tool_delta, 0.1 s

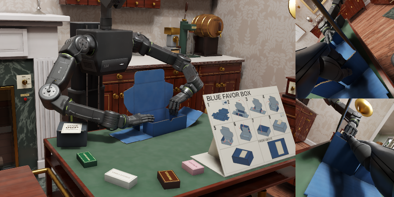R -22 544 1487, 32 81 49, 72 -54 43, 24, tips 46 87 62, 22 119 83, 4 129 86, -15 121 82, -35 104 69. L 148 506 1642, -20 97 -10, 76 22 61, 0, tips 14 -35 104, 18 -44 106, 5 -43 105, -11 -40 102, -22 -40 92. Base. Camera 556, 1 26 97, 100 -4 0

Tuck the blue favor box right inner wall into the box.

R500495507501498498499t500500500i500502497m500500500r500500500l500497504 L500501503500499500501t498475487i498520490m499508495r502508495l500500500
